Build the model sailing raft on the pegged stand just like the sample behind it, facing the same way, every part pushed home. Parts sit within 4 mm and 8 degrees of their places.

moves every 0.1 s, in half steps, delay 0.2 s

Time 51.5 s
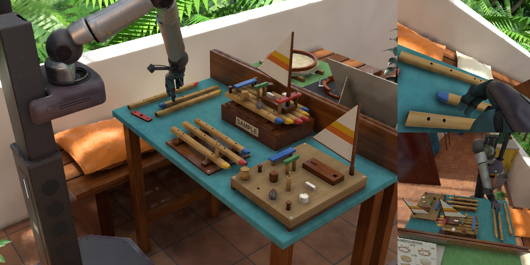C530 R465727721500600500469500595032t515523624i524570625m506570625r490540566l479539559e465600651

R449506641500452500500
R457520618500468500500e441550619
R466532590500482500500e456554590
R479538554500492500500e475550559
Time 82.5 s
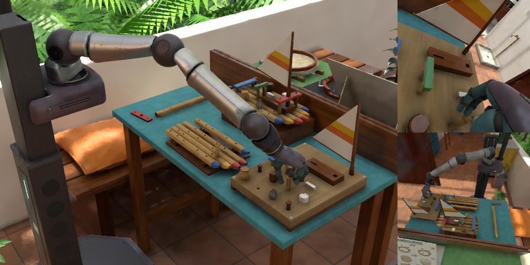C530 R563724561500600501599500511027t515525625i524567626m506568626r490540566l479539559e473633603

Rt500505500i500494500m500494500
Rt500505500i500493500m500494500
Rt500506500i500493500m500494500
Ri500493500m500494500
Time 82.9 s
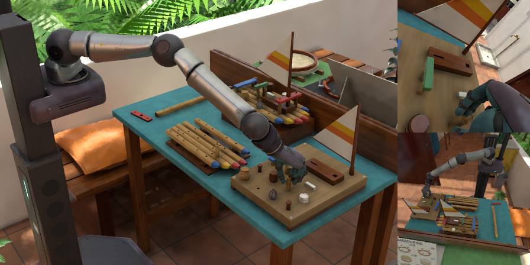C530 R563724561500600501599500511013t515532625i524559626m506561626r490540566l479539559e473633603

Rt500502499i500497499m500499499
Rt500509497i499495498m499496498r500501499
Rt501516494i498494496m499494496r500500497l500500497
Rt502519493i498492496m499492496l501500497
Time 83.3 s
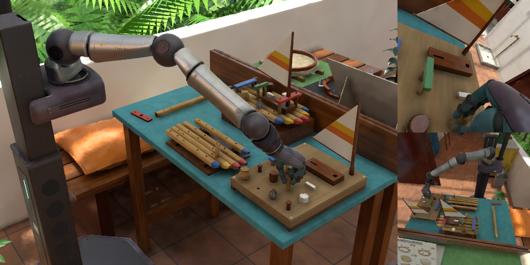C530 R563724561500600501599500511007t515534625i524554627m507557626r490540566l479539559e473633603

Rr500500497
R497492501i498491497m500491496r500500497l501501497
R497482501r500500497
R497468501r500500497
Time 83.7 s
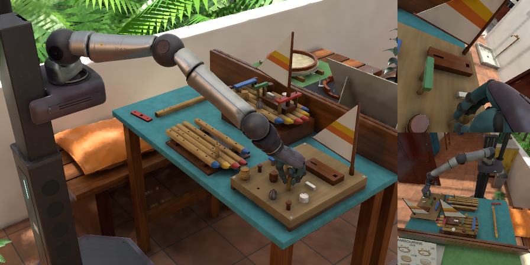C530 R563724561500600501599500511003t515537624i524554625m506557625r490540563l479539556e473633603

R497456501i497492497m500490495r500500497l500500498
R495442507
R487428519r500501497l500500498
R475426546e494406547
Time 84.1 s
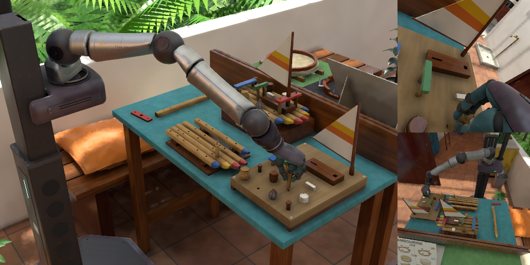C530 R563720561500600501599500511004t516537624i524553625m506557625r490540559l479540554e473629604

R456436584e488384570
R439458619m499491496r500501499l500501499e480378586
R427478642499500502500e473386594
R422492651
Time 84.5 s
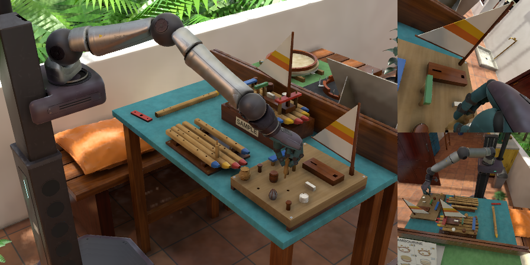C530 R560710567500600501599500511004t516537624i524553625m507557625r490541557l479540552e472617610

R422500655m499490496r499501499l500501499
R424502658
R426504658
R427504659
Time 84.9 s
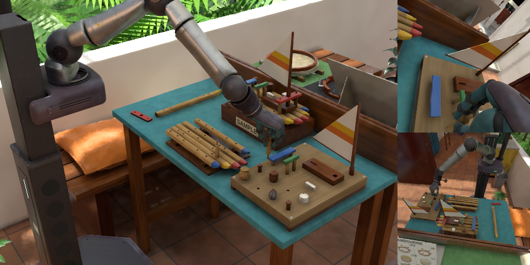C530 R549707590500600500599500510004t516537624i524553625m506557625r490542557l478541551e468599625

R429504660
R431504660
R435504662
R437504662t500516495m501490495r500501500
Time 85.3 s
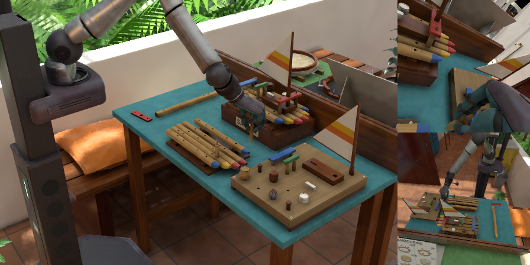C530 R537708616500600500599500510003t516537624i524554625m505557626r490542556l478542551e461589637

R441502662
R443502662
R447502664
R449502664
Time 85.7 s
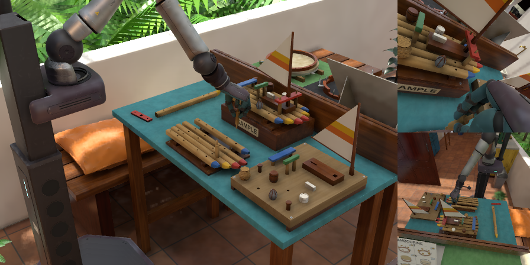C530 R527709643500600500599500511004t515536624i524553625m507557626r490543556l478542551e453585654

R453504666
R455504664
R457504665
R461502666
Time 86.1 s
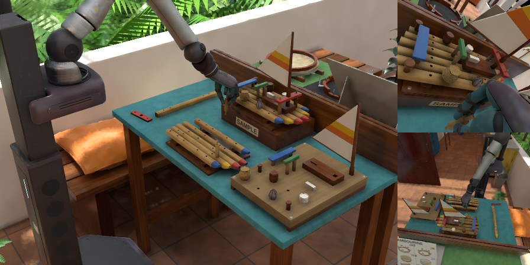C530 R519709673500600500599500511004t515536625i524553625m507557626r490543556l478542551e440586675

R463502667
R467502668
R469504667e468532548
R471502668e479536541
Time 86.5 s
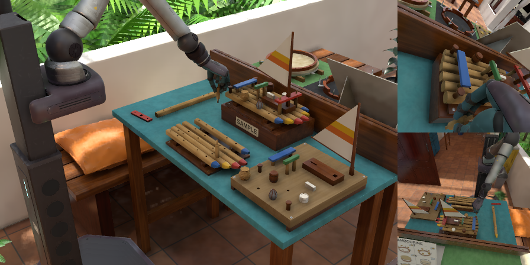C530 R513710697500600500599500511004t515536625i524553625m507557626r490543556l478542551e433588684

R473504667
R478512660
R481530646t501517494i498493498m499490495
R484548613
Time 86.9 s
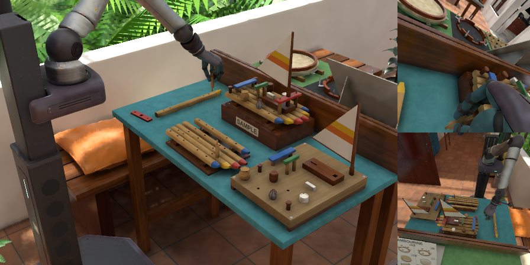C530 R508711725500600500599500511004t515536625i524553625m507557626r490543556l478542551e428593692

R489560574
R493560538
R497550516
R499534504
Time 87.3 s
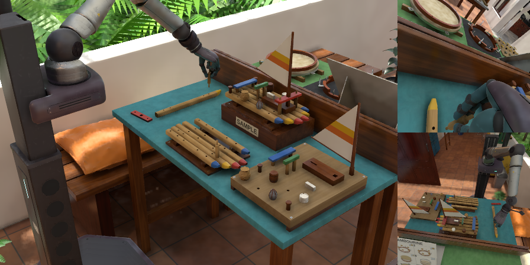C530 R506719746499600500599501511004t515536624i524553626m507557626r490543556l478542551e428608700

R501518498
hold
hold
hold
